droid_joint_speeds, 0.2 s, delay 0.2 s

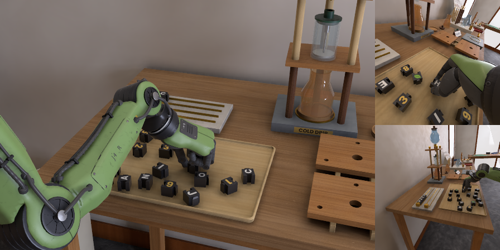R joints 3 28 106 -78 75, 509 -363 24, 29 15 -95, 46 -89 0, 12, tips 15 26 125, 15 63 126, 7 44 72, -10 41 63. Torso joints 682. Base. Camera -245 -778 596, 76 44 -49, 50 -87 0

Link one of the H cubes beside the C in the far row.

[0.17, -0.10, -0.11, -0.03, -1.67, 1.00, 0.000, 0.000, 0.000, 0.000, 0.000, 0.000, 0.000, 0.000, -0.008, 0.000, 0.000, 0.000, 0.000, 0.000, 0.000, 0.00]
